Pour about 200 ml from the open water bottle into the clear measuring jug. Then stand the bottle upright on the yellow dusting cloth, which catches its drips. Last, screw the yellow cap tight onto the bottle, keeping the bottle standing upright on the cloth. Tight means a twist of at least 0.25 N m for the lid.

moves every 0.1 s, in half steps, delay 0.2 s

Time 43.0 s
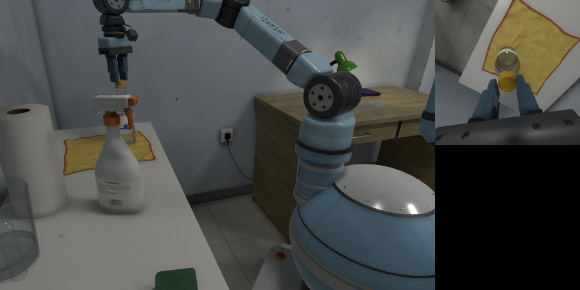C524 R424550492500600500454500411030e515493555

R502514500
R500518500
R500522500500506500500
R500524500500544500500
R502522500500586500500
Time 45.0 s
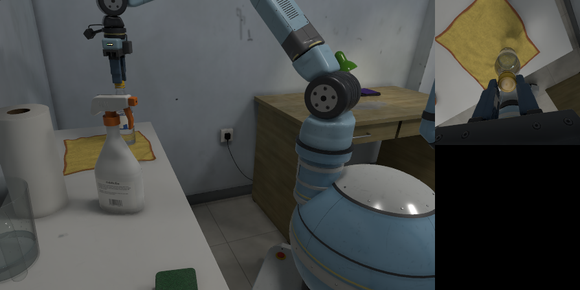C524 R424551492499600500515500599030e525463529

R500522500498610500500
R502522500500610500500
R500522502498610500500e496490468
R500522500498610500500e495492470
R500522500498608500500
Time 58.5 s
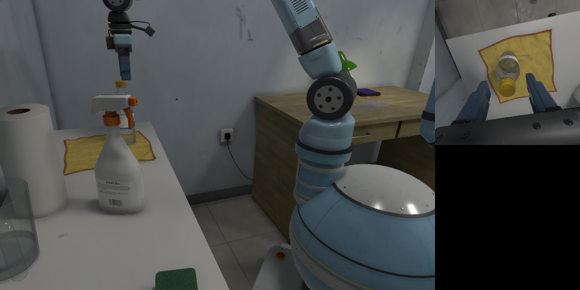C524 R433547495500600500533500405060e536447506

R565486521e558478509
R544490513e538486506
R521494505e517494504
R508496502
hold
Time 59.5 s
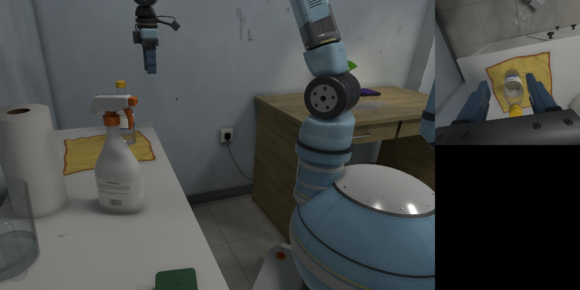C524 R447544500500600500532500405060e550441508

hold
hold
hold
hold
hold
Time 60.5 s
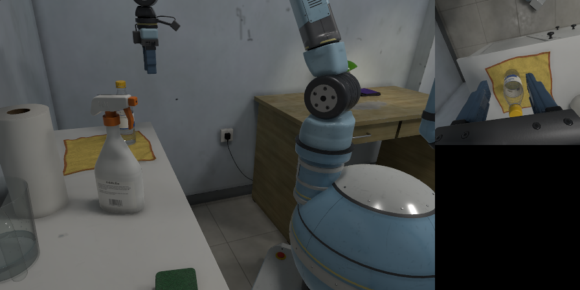C524 R447544500500600500532500405060e549441508

done
